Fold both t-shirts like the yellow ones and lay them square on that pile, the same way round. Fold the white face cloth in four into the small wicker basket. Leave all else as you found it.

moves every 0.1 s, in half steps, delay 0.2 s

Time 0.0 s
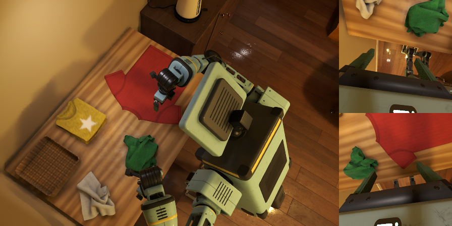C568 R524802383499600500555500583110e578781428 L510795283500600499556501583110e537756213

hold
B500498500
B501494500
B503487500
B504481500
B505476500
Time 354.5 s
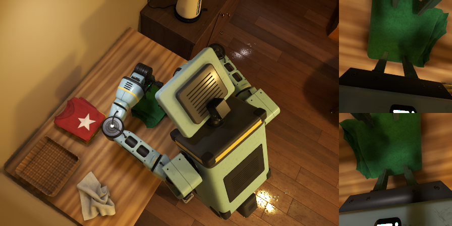C568 R528843394488599507553500585040e588792446 L503843409511599493447500415040e469794343

R500532500 L500530500
R500522500 L500522500e499504496
R502514500 L500514500
L500506500
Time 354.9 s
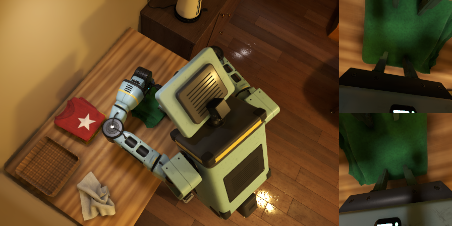C568 R528850394488599507553500585040e588797446 L503850409512599493447500415040e469799343

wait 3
R500504500
hold
B500499500
B500496500
B500493500
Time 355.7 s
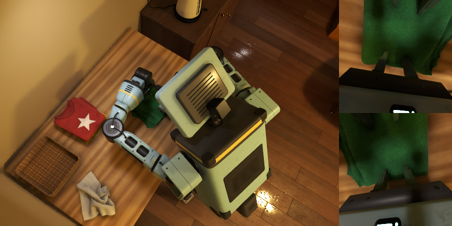C568 R528851394488599507553500585040e588798446 L503851409511599493447500415040e469798343

B499489500
B499485500
B499481500
B499477500
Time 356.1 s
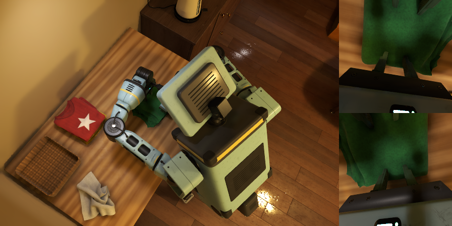C568 R530851395488599507553500585040e590798448 L505851411511599493447500415040e471798344

B499474500
B498472500
B498470500
B498467500
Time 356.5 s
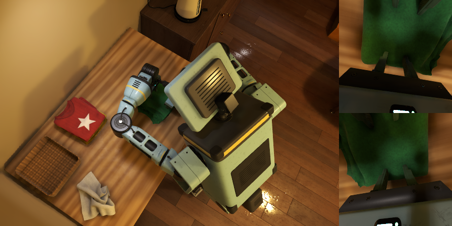C568 R537851401488599507553501585040e598798454 L513851417511599493447500415040e478798350

B498465500
B498464500
B498463500
B498462500
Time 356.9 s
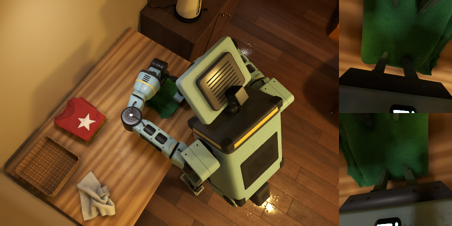C568 R549851410488599507553501585040e609798462 L524851425511599493447500415040e490798359

B498461500
B498461500
B498462500
B498463500
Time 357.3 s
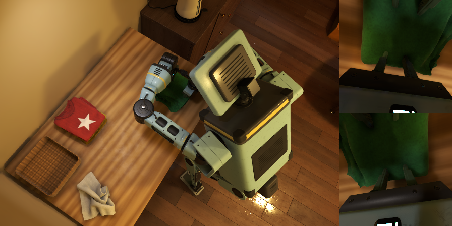C568 R562851419488599507553501585040e622798472 L537851435511599493447500415040e503798369

R500504500 L500504500500500498500 B498464500
B498466500
B498467500
B498470500
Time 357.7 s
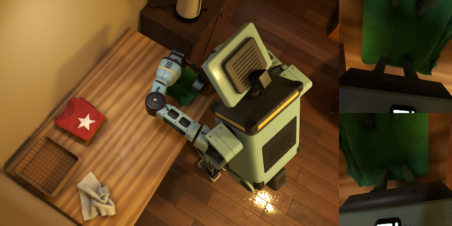C568 R575851429488599507553501585040e635798482 L550851445511599493447500415040e516798378

B498473500
B499476500
B499478500
B499482499
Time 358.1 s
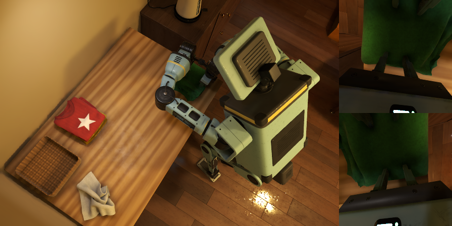C568 R586851437488599507553501585040e646798489 L561851453512599493447500415040e527798386

B499485500
B499489500
B500493500
hold
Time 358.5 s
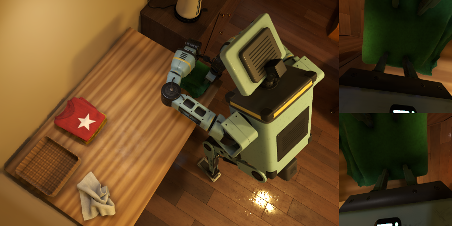C568 R592851442488599507553501585040e653798494 L568851458512599493447500415040e533798391

hold
hold
hold
hold
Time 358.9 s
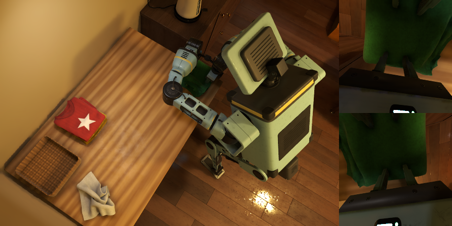C568 R594851443488599507553501585040e654798496 L569851459512599493447500415040e534798392

R503502505 L503502505
R504502509 L504502509
R506504511 L506504511
R506504509 L506504509
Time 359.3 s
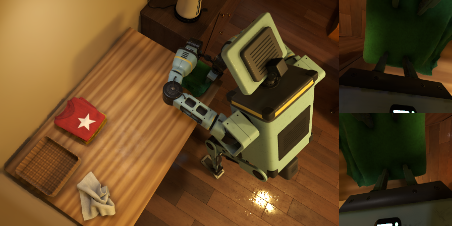C568 R594851444488599507553500585040e654798496 L570851459512599493447500415040e535798393

R505498507 L503498507
R501492504 L501492504
R501480504 L502480502
R502468502 L502468502
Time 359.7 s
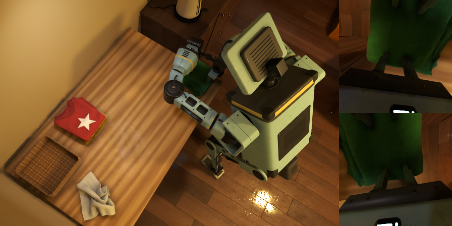C568 R595851445488599507553501585040e656798497 L570851461512599492447500415040e536798394

R502458502 L502458502
R500450500 L502452500
R500442500 L500442502
R500442500 L500442502e504464503
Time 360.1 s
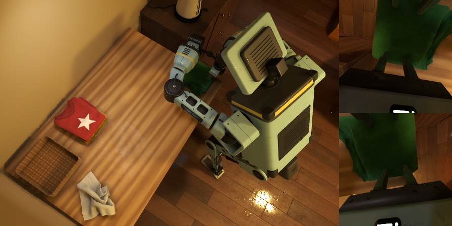C568 R595843446488599507553500585040e656795497 L571843461512599493447500415040e536796395

R500464500 L500464500
R500488500
L500500500
hold
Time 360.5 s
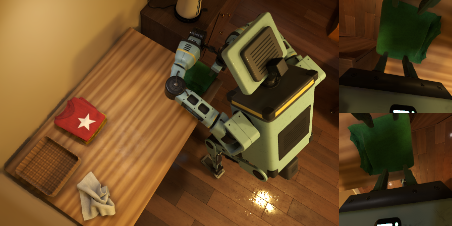C568 R596834446488599507553500585040e656789497 L571834461512599493447500415040e537789395

R500500500 B500501499
B501503491
B502507477
B503512461
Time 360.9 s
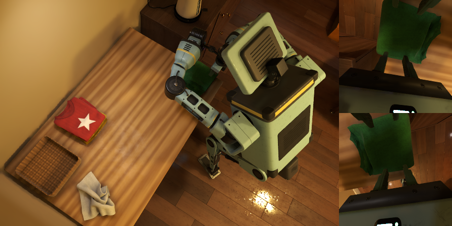C568 R596834446488599507554500584040e656789497 L571834462512599493447500415040e537789395

B504516448
B505519438
B506521432
B506521431
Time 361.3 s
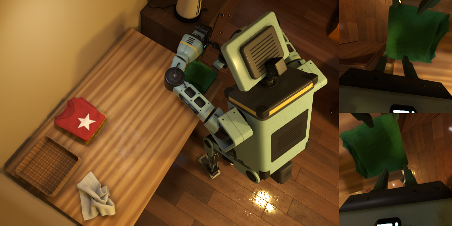C568 R601834452489599509564500577040e665789495 L578834470511599491436500423040e536789407

B505520435
R500500500 B504518444
B503514455
B503509469
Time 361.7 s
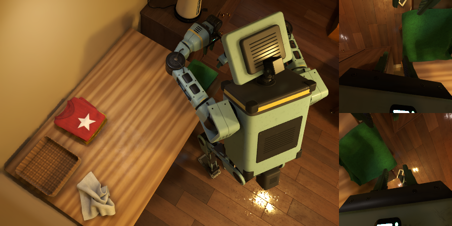C568 R610834459491599511578500563040e682789489 L592834482509599489422500437040e537789428

B501504486
hold
hold
hold
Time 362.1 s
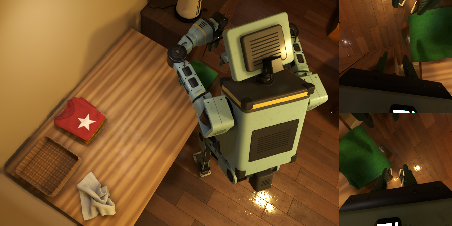C568 R614834462492599511583500556040e690789484 L597834486508599488418500443040e540789439

hold
R498504500497498504504 L496502497495498503504
R494506499495494507511 L491506494493494505511
R492508500492492511500 L487508491488492508500
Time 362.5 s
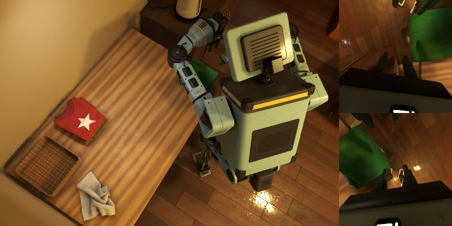C568 R614834462492599511582501557040e689789484 L597834486508599488418500443040e540789438

R490510500490492512508 L483510491486490510508
R490512498487490514500 L484510489484488511500
R488512498486490518510 L482512488484486511510e511488506
R486512497486488520500 L480512486481486513500e511478504
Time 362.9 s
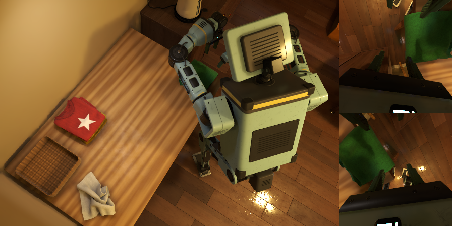C568 R612836462483598504579511561059e693793485 L594836484503598480422490438059e541790439

R486514499486486520510 L478512486481484515511e513474505
R486514499484486519500 L478512486479484514500e517482507
R486514497484488519510 L476512485479484514510e517486507
R486512497484488519500 L478512486479484514500e519486508
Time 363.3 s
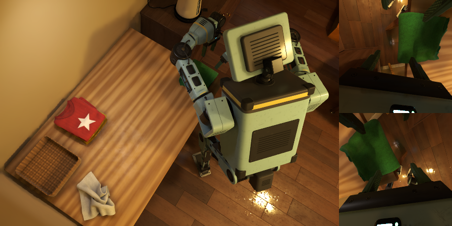C568 R609838461470595492569528566079e699800485 L590838481496594466432473432080e544786440

R487512495484486519509 L479512484479484514508e519488508
R488512498486486520500 L480512486481486515500e521488508
R488510498486488518506 L482510488481488513507e521488506
R490510498487490516500 L484510489484488511500e520496510
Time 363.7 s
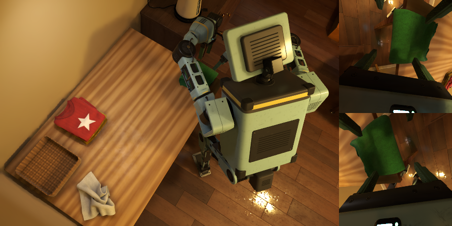C568 R606841461458588477557545568098e704809484 L585841478491587451444455430098e547783442

R492508498489492514505 L485508491486488510504e515500507
R494508499492494511500 L487506491488490508500
R494506497492494509500 L489504492491494506500
R493506495 L492508490493498505500
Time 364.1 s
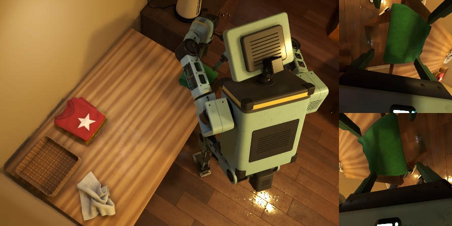C568 R604843460450580467546557568109e707816482 L582843476490580441454443432109e551782443

R494512491497498504500 L494512491
R492516486498500502500 L492516488497500504500
R491520484496500501500 L491520484495500503500
R489524482495500503500 L489524482495500503500
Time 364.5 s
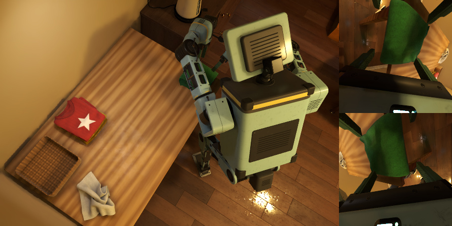C568 R603845459448577463542561567109e707819481 L580845474488577437457439433109e552784443

R487526481495500503500 L487526481495500503500
R488526479495500503500 L487524481495500503500
R488524479495500503500 L488524479495500503500
R490524480493500503500 L487524481496500501500e491506496
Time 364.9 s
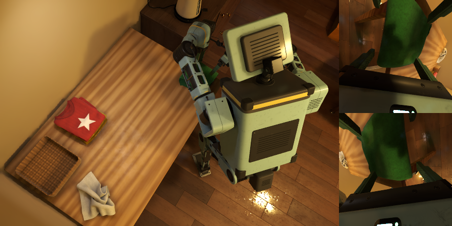C568 R600850455446574460541564565109e706823480 L577850470486574434459435436109e549786443

R489522484495500503500 L491522484496500501500
R492518486 L492516486
R494512489498500502500 L494514489498500502500
R497506493
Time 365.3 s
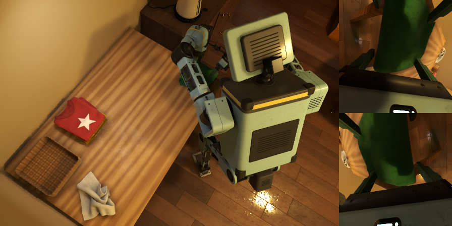C568 R598855451445572458540567562109e705828478 L575855466485572432460433438109e547788442

hold
L500500500
hold
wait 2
R500498502500500500494 L500498500500500500494
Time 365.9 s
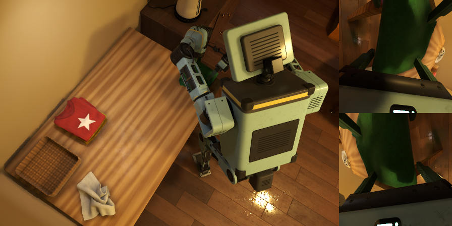C568 R597856450444571457539568562109e704829478 L574856465485571431460432438109e546789442

R500494502500500500488 L500494502500500500489
R500494500 L502492502
R500494500500500500493 L502494502500500500492
R501494504 L502494502
R503494507500500500490 L503494505500500500492
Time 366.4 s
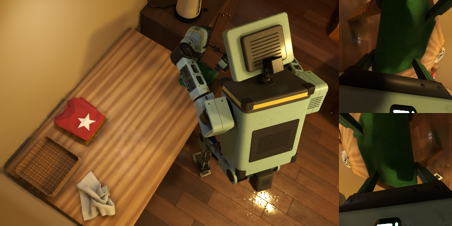C568 R597855450444571457539568562097e704829478 L574855465485571431460432438098e546789442

R505494507500500500491 L505494507
R505494507500500500490 L505494507500500500490
R505494507500500500490 L503494505500500500492
R503494507500500500491 L503494505500500500490
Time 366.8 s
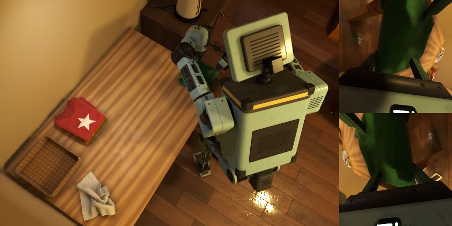C568 R598854451444571457539568562081e705828478 L575854466485571431460432438082e547788442

R503494505 L505494507500500502492
R503494505500500500488 L505494507500500502485
R503494505 L501496504500500500500
R502494502500500500490 L500496502500500500490
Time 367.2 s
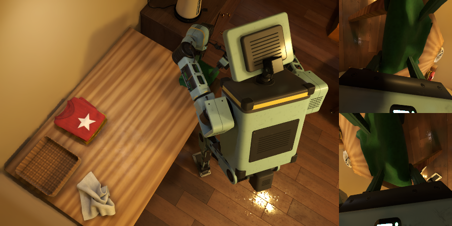C568 R599853453444571457539568562066e705828478 L576852467485571431461432438066e549788443

L500494500
R500496500500500500490 L502494500500500500490
R500494502500500500490 L500494500
R500494502 L500496502
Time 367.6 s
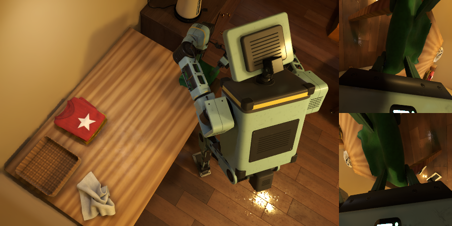C568 R599851453444571457539568562047e706827478 L576851468484571431461432438048e549788443

hold
hold
R500500500500500500490 L500500498500500500490
R500500500500500500490
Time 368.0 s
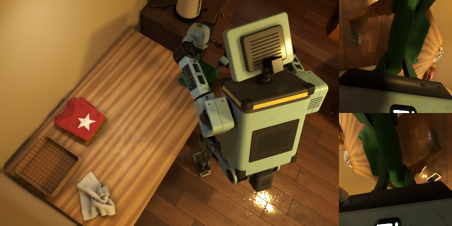C568 R599851454444571457539568562037e706826479 L576851468485571431461432438038e549787443

hold
hold
R500498500500500500490 L500500500500500500490
R500498498500500500490
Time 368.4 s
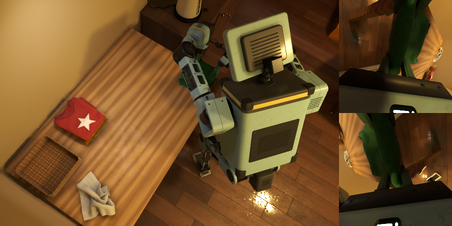C568 R599851454444571457539568562027e706826479 L576851468485571431461432438028e549787443

hold
hold
R500502500500500500491 L500500500500500500491
hold
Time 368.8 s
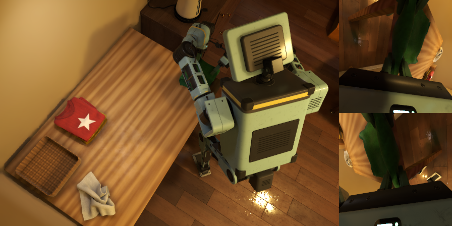C568 R599850453444571457539568562018e706826479 L576850468485571431461432438019e549787443

R500500500
hold
R500500500500500500494 L500500500500500500494
R500500500500500500494 L498500500500500500494
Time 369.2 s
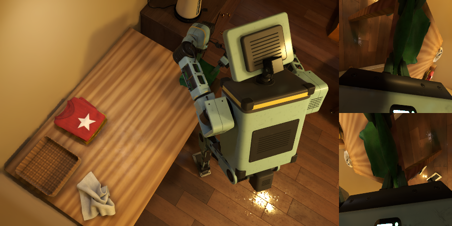C568 R599850453444571457539568562012e706826479 L576850468485571431461432438012e549787443

R500502500500500500495 L498500500500500500495
R500502500500500500495 L500500500500500500495
R500502500500500498495 L500500500500500500495
hold
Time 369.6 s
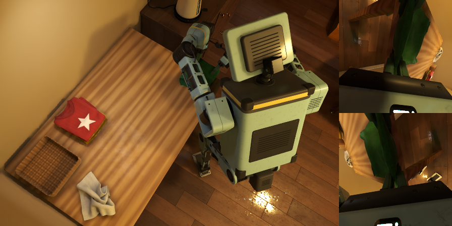C568 R599850453444571457539568561010e706827479 L576850468485571431461432438009e549787443

hold
hold
R497488495504500499500e495482507 L497488495505500497500
R494476491509500496500 L492476490507500495500
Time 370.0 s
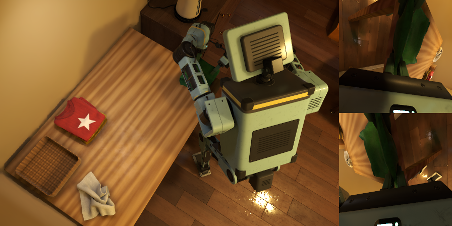C568 R599850453444571457540568561010e705826479 L576850468485571431461432438009e549787443

R490470488511500494500 L490470488509500494500e469464480
R492470488509498494500 L490470490511498494500
R494470491511498494500 L489468492511498494500
R491470494512498492500 L491470492512498492500
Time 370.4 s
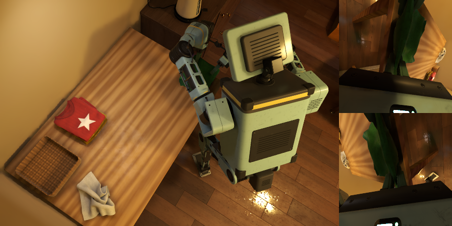C568 R597845451447575461542563565009e703822481 L575845466487575435458437435009e544783440

R493470495512498492500 L491472492512498492500
R493470497514498492500 L493472495514498492500
R494472499516498493500 L494470499514498492500
R496472501514498490500 L494470501514498492500
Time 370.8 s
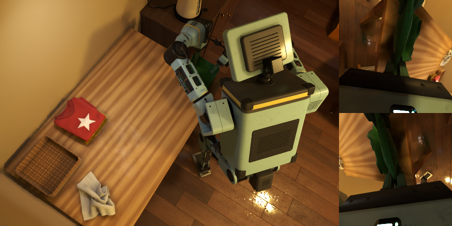C568 R596839450452581467544555571009e697814483 L573839464493581442456446429009e537777435

R497470504516496491500 L494472501514498490500
R497470504516496491500 L494474501516496491500e473480470
R497472506518494491500 L496472501518494489500e472476466
R498472508520494490500 L496472501520494490500
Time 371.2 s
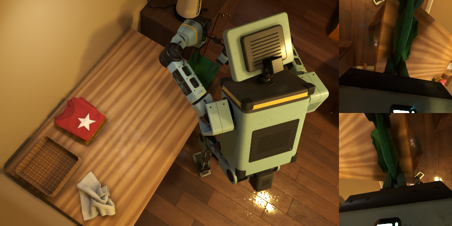C568 R595833450458587476546543578009e691806484 L572833464499587451454456423009e531773429

R498472510521492488500 L493472503520492490500
R498474512521492488500 L491474504521492488500
R498474512522490490500 L493474505523490488500
R498472512524490490500 L493472505522490490500
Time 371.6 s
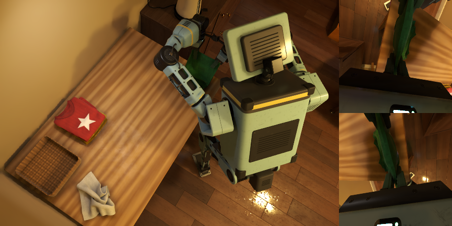C568 R594827452466593487545528585009e685796484 L571827464509593465455472415009e524769422

R497472514524490490500 L493472505524490490500
R497474516522490490500 L493474507524490490500
R497474516522490490500e480456488 L493474507522490490500
R497472516524488490500e480454488 L493472507522488492500
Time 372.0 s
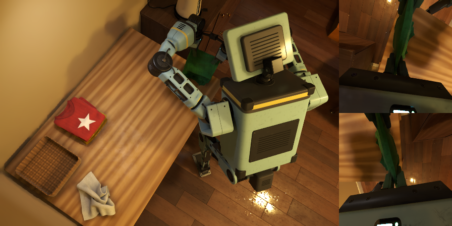C568 R594821455474597501540510591009e679787482 L569821465518597482460491409009e517768414

R499472518522488492500e486458487 L495474507522488492500
R498474520522488494500 L496474509522488492500
R501474525522488494500 L497474514522488494500
R503472527522486494500 L499472518522488494500e484510477
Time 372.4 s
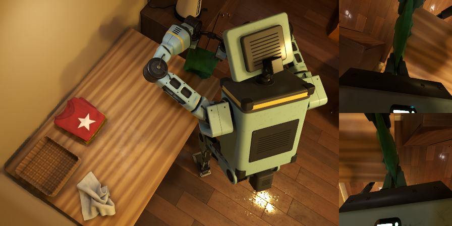C568 R593816458480597515532492594009e675778479 L568816467526597500468508406009e512768405

R504472531522486494500 L498472520522486494500
R503474535523486494500 L500476522521484496500
R503476537521486496500 L501474525523484496500
R505474540521484496500 L503474525523486496500
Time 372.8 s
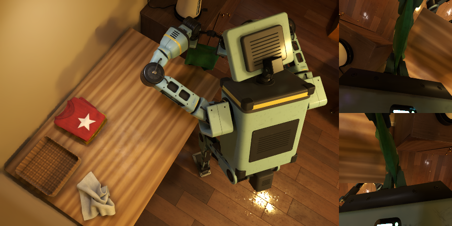C568 R594810465482594528522476595009e675772478 L568810471529594517478524405009e509769400

R505474540521484498500 L501474525523486496500
R503476537523486498500 L501476525521484496500e493510493
R503476537523486498500 L502476523521484498500e494512497
R503478535521486498500 L502480523520486500500e495504493
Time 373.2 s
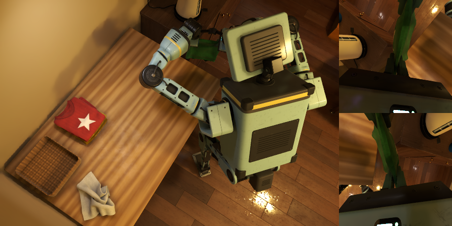C568 R595804473480589541510460591009e677768477 L568804476529589536489540409009e507769397

R504480533520486500500 L502480521522488500500
R500480531520486500500 L500478520520488500500
R500480533520488502500 L501478518520486500500
R500480533520488502500 L501480518520486500500
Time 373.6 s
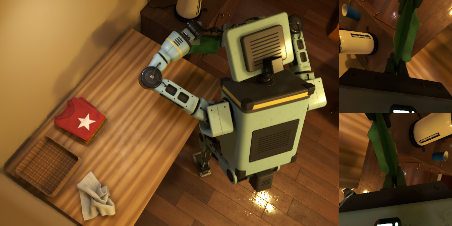C568 R596800481476582552500446584008e681765477 L569800481525582551499553415009e507770396

R500480531520486502500 L501482518520488502500
R500482531518486501500 L500482520520488502500e499510506
R500482531518488501500 L500482520520488502500e502510511
R500482533518488501500 L500482520518486501500
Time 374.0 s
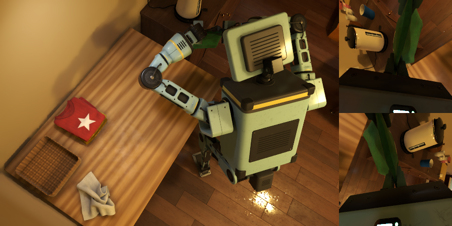C568 R596795487470574561493435575008e685764478 L569795485519574565506565424009e506769395

R500484531518488503500 L501482518518488503500
R501486529518488503500 L503484519518488503500
R498486530518488503500 L503486519520488504500
R499486528518488503500 L501488516518488503500
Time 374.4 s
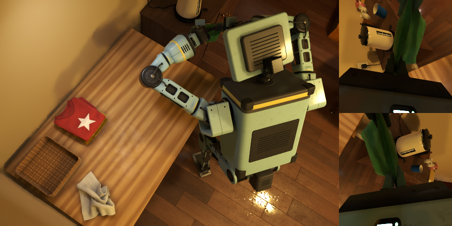C568 R596792494463565567488425566008e689763478 L569792489511565575512575434009e507770397

R501492516 L500492510
R501498504504498501500 L499496504504498501500
hold
hold
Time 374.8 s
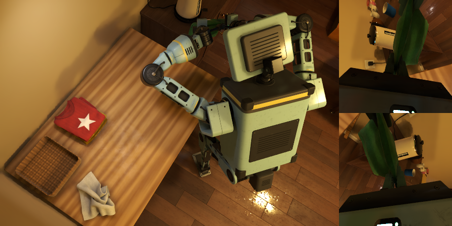C568 R596790499458558570485419557008e693764479 L570790492505558582514580442009e508770400

hold
hold
hold
hold
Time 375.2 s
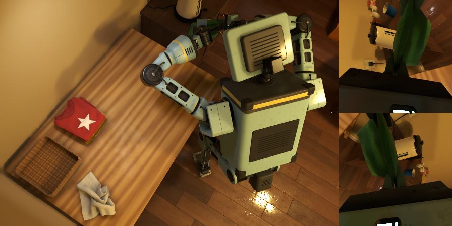C568 R596790499458557570485419557008e693764479 L569790492505557582514581443009e508770400

hold
hold
B500501504
B501505513
